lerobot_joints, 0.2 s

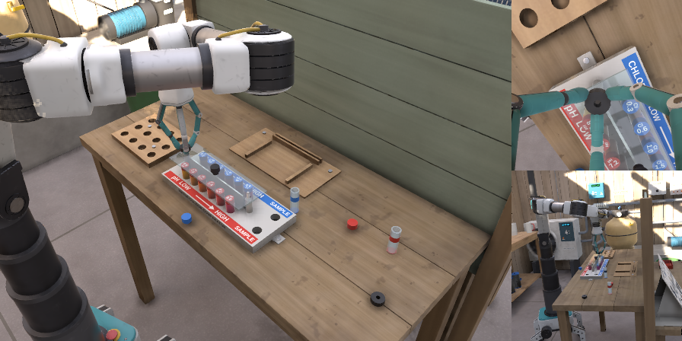R joints 86 55 -102 113 -98 77 -43, 414 -186 89, 0 0 -100, 21 -98 0, 21, tips 0 -17 199, 15 9 199, -14 9 199. Torso joints 449. Base. Camera -363 -825 814, 68 37 -64, 45 -89 -4
{"j1.pos": 86.2, "j2.pos": 54.8, "j3.pos": -101.6, "j4.pos": 113.5, "j5.pos": -98.3, "j6.pos": 77.5, "j7.pos": -42.5, "grip.pos": 12, "thumb_x.pos": 0.0, "thumb_y.pos": -16.5, "thumb_z.pos": 199.1, "index_x.pos": 15.2, "index_y.pos": 8.8, "index_z.pos": 198.8, "middle_x.pos": -14.2, "middle_y.pos": 8.7, "middle_z.pos": 198.7, "t1.pos": 449.2, "forward.pos": 0.0, "left.pos": 0.0, "turn_left.pos": 0.0}

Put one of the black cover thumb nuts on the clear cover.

{"j1.pos": 85.5, "j2.pos": 55.2, "j3.pos": -100.2, "j4.pos": 113.6, "j5.pos": -98.6, "j6.pos": 78.2, "j7.pos": -5.3, "grip.pos": 3, "thumb_x.pos": 1.0, "thumb_y.pos": -3.0, "thumb_z.pos": 194.9, "index_x.pos": -7.8, "index_y.pos": -1.3, "index_z.pos": 189.8, "middle_x.pos": 5.3, "middle_y.pos": 0.1, "middle_z.pos": 190.7, "t1.pos": 448.4, "forward.pos": 0.1, "left.pos": -0.1, "turn_left.pos": 0.0}
